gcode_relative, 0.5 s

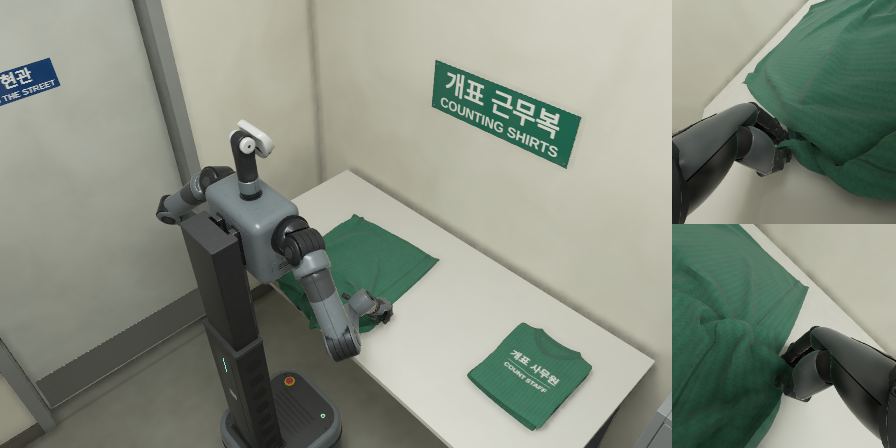R 369 -223 16, -2 1 -100, 100 7 -2, 2, tips 17 41 122, 25 59 125, 6 60 124, -13 54 121. L 313 283 16, 0 0 -100, -98 18 0, 0, tips 17 -44 121, 25 -59 124, 6 -57 122, -13 -56 121. Base. Camera -599 -1172 1668, 48 58 -65, 75 -66 -4

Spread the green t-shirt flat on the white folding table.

T1 G91 G1 X-3.0 Y-13.3 Z22.8 A-0.3 B0.0 C-5.6 S0.0
T1 M100 (middle) 0.0 -1.0 0.4
T2 G91 G1 X0.8 Y8.3 Z21.8 A-0.1 B0.2 C5.9 S0.0
